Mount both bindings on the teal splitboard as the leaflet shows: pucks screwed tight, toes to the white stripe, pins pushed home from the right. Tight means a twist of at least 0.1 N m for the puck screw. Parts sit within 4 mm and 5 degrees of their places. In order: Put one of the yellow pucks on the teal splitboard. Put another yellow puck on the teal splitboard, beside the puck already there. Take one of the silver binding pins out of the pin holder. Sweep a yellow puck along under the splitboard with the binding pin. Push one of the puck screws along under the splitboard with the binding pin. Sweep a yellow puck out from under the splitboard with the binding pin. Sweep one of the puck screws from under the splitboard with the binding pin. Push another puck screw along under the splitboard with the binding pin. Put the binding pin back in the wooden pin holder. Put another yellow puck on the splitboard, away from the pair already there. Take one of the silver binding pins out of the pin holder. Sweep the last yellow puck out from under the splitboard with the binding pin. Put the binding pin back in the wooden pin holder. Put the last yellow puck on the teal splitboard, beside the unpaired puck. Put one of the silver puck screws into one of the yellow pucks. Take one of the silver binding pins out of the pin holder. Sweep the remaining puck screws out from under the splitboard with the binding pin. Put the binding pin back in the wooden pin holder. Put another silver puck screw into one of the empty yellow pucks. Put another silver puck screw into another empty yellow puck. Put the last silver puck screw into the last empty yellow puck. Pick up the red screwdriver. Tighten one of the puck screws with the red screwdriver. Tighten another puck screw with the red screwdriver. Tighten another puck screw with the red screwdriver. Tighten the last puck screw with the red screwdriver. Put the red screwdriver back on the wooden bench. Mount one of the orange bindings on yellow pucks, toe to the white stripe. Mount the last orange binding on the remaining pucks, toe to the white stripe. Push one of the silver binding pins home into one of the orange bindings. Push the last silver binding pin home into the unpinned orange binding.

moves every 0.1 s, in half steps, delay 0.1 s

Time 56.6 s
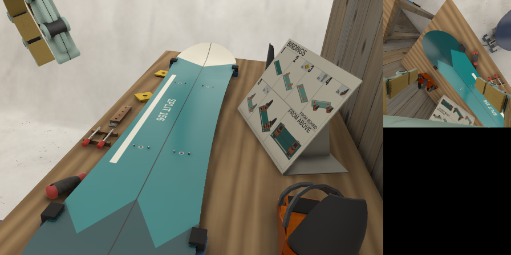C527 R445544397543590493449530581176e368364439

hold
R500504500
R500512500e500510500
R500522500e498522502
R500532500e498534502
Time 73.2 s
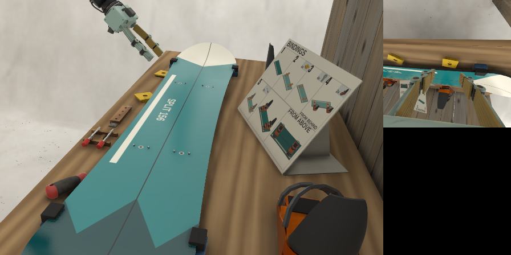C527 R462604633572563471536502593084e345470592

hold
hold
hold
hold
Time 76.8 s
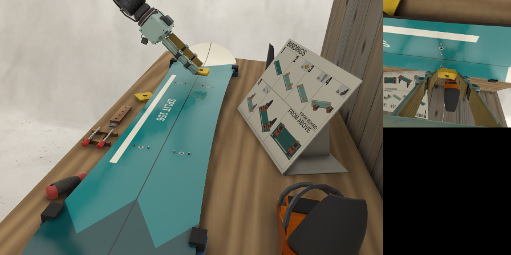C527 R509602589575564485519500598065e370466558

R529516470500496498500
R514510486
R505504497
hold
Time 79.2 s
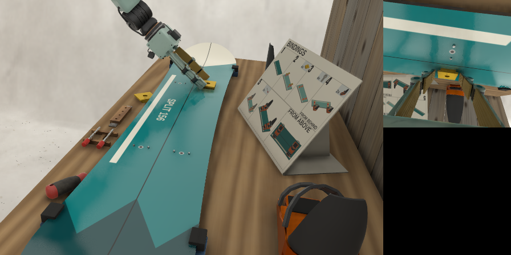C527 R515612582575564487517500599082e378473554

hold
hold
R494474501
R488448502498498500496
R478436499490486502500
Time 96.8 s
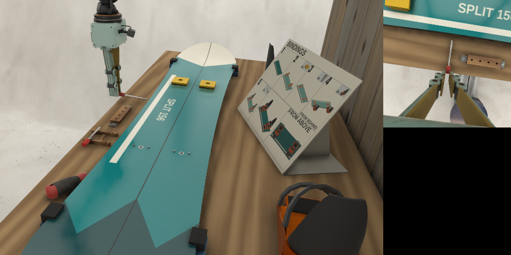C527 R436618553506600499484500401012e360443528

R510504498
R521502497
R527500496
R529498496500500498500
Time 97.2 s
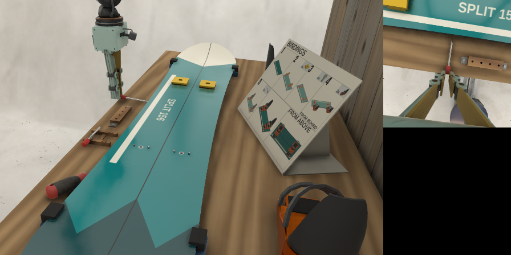C527 R438620553506600499484500401012e362445528

R529500494
R527502496
R529500496498502498500
R527500496
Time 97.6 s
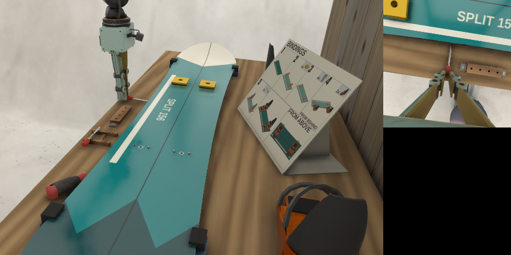C527 R445619552506600499484500401012e365448527

R527500496
R527502496500502498500
R529502498
R529502498502502500500
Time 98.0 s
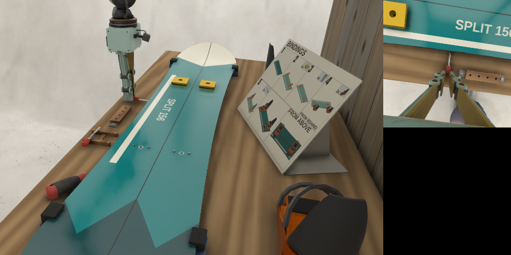C527 R450620551506600498483500401012e367449527

R527500498
R529500496500502500500
R529500498
R529502498500502498500
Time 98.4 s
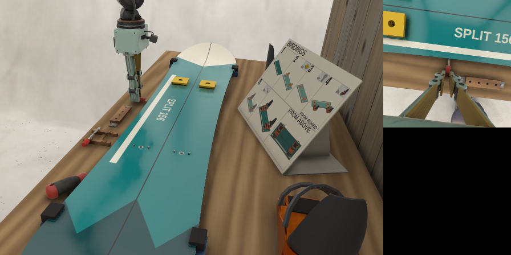C527 R456620551506600499482500402012e371453526

R527504498501502496500
R529504498499502494500
R527502498499502494500
R522500499499502496500
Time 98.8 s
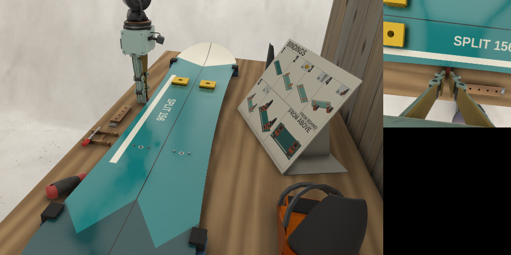C527 R462620550507600499480500402012e374455526

R515498506
R508500515500496498500
R502500512500488498500
R501500504500482500500
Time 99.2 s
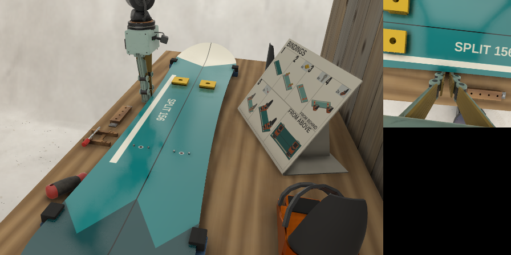C527 R466620552509600498480500402012e375457527

R496500489500474500500
R491500478500466500500
R490500472502460500500
R492498473502460502500
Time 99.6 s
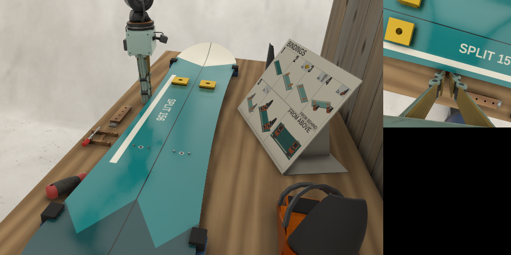C527 R465621550509600500499500400012e374456526

R492500475500460502500
R494498475498460502500
R493498477498462502500
R493500481498464502500
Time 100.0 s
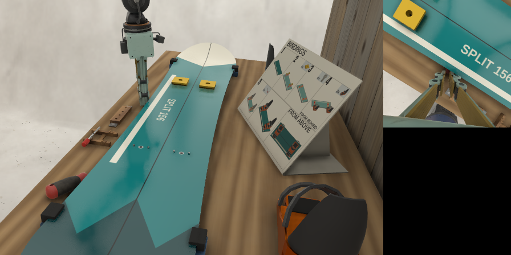C527 R463620544508600503530500404012e374454521

R496500487498468502500
R497500492500472502500
R499500496500474502500
R498500500500478500500
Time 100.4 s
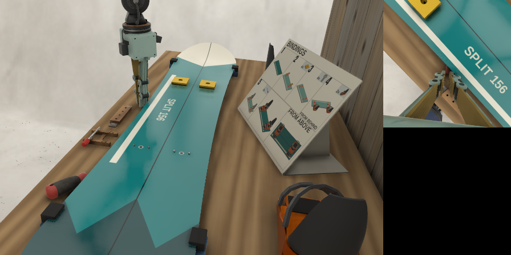C527 R462620541506600504552500415012e374454519

R487498504498500502500
R477494507497522504500
R475494508497532504500
R476496509497532504500
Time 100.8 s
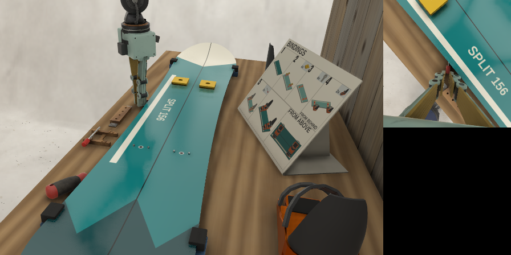C527 R460620542505600503553500415012e373453519

R487498506497520504500
hold
hold
R502500502502510500500
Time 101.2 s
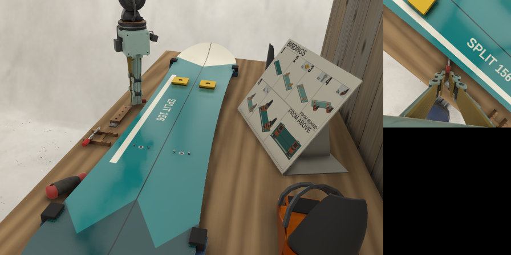C527 R456619543504600501539499408012e372452521

R505498505502522498500
R507500507500526498500
R509502509500526498500
R511504510501528496500
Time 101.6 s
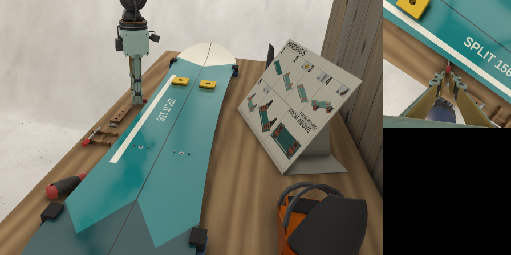C527 R457619544504600501528500404012e372452521

R513506510501528494500
R513504518501526494500
R518504527501524496500
R521502533500524498500
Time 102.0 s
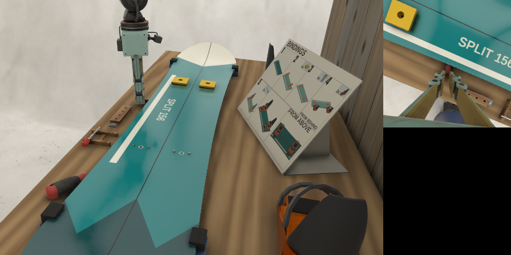C527 R460620547507600500508500400012e373453523

R523504536500522498500
R523500538501522496500
R523500536501520496500
R516500539500512498500
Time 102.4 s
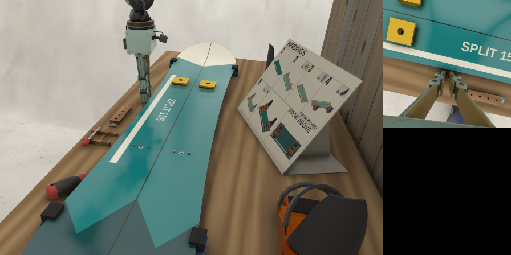C527 R465620554508600499490500400012e374457528

R510502540
R506500539
R505498533502494498500
R501500520502480500500
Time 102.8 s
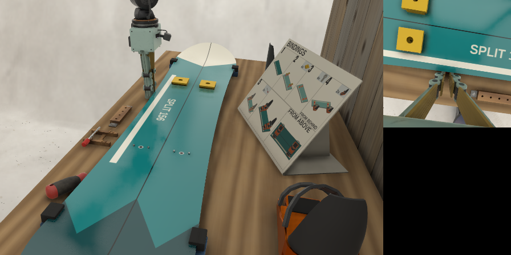C527 R467620562508600498485499401012e376460534

R495500503502466500500
R494500497502462500500
R494498497502462500500
R497500506500468500500
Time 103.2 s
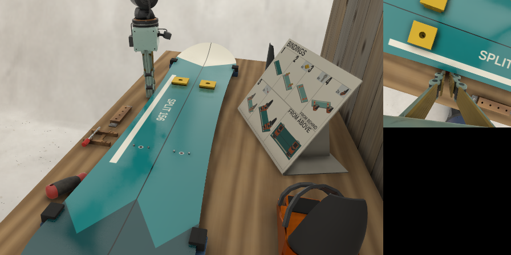C527 R467620565509600500505500400012e375459534

R500500514500476500500
R502500525498484500500
R505500533
R505500545500504500500
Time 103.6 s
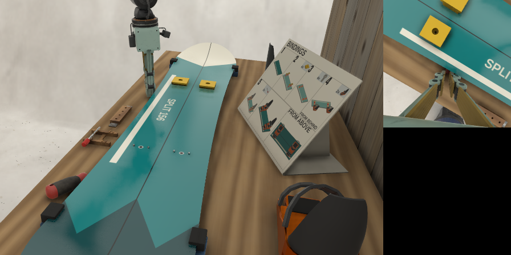C527 R467620567508600502524500403012e375460534

R509500552502514500500
R512500558502522498500
R511502560500528498500
R507500564500534498500
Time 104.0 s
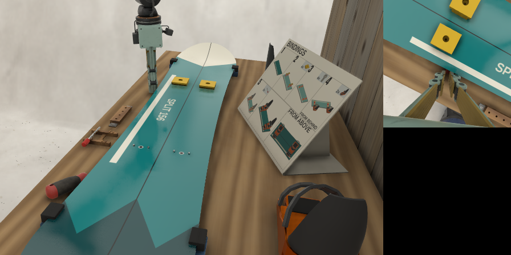C527 R469620578508600501516500401012e376463541

R503500565502536498500
R501502561502532498500
R498500552502526500500
R496500526502514500500
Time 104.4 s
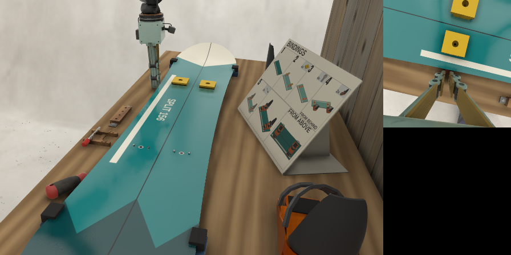C527 R469620591508600499491499400012e376468550

R490500499
R473500494502500498500
R453500501
R442498510
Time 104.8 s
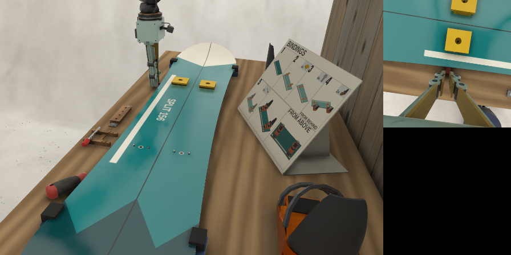C527 R467621594509600499484500401012e375467551

R442498510
R444500510
R446500512
R456500526
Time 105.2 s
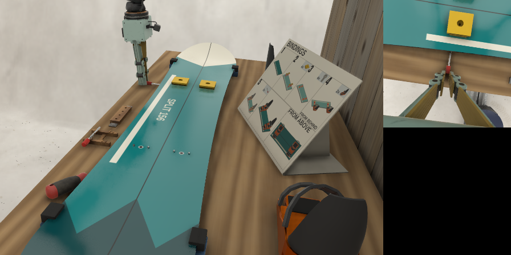C527 R455620596510599499484500401012e367460553

R468500538
R483500550
R494500552
R503500535
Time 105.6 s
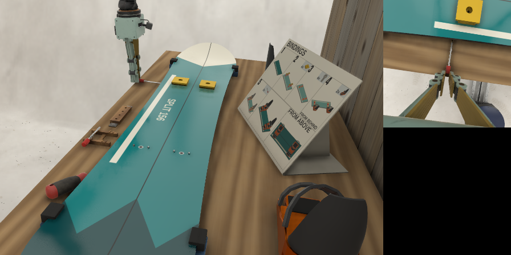C527 R447620603509600498484500401012e364459557

R500500512
hold
hold
hold
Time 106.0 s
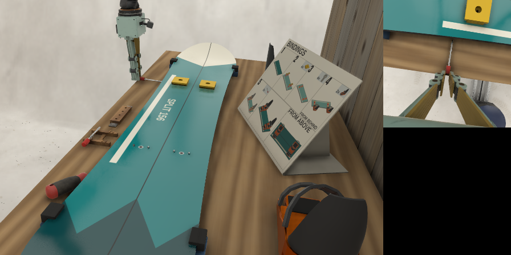C527 R447620608509600498484500401012e364461559

hold
R516500498
R531500496
R533502495
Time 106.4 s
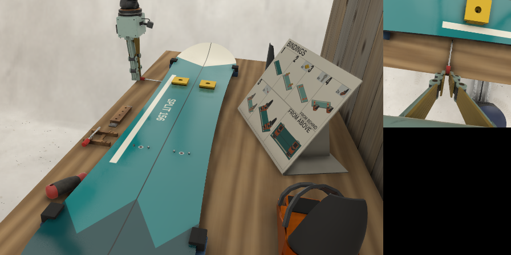C527 R448620608509600498484500401012e364461559

R529500494
R527498494
R527500496
R525502496
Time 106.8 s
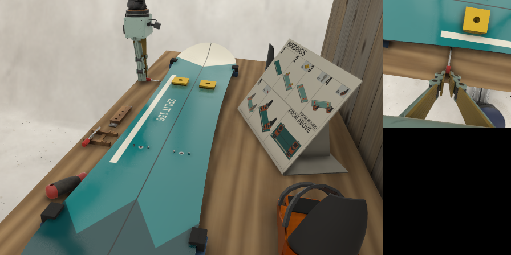C527 R455620606508600499484500401012e368465558

R525502496
R527500496
R525500496
hold
